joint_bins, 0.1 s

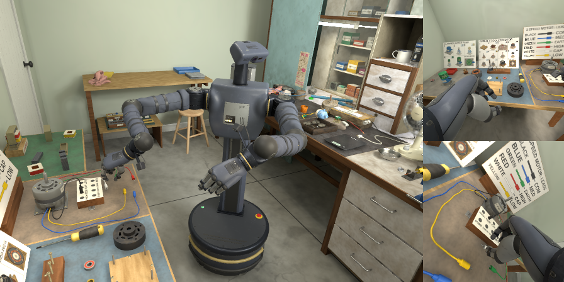R joints 86 52 -92 89 42 -105 85, 577 -442 78, -19 -30 -94, 53 -83 16, 8, tips 15 31 124, 15 64 125, 7 44 74, -10 40 66, -22 40 59. L joints 83 9 -53 44 90 -61 3, 724 -24 217, -14 -56 -82, -86 48 -18, 8, tips 15 -30 125, 15 -62 125, 6 -44 74, -10 -40 66, -21 -39 60. Torso joints 589. Base. Camera 1433 116 722, -89 -16 -43, -20 98 4

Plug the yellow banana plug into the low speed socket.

129 119 125 121 131 120 119 22 128 128 128 128 128 128 128 128 128 128 128 128 128 128 128 128 128 128 128 128 128 128 21 128 128 128 128 128 128 128 128 128 128 128 128 128 128 128 128 128 128 128
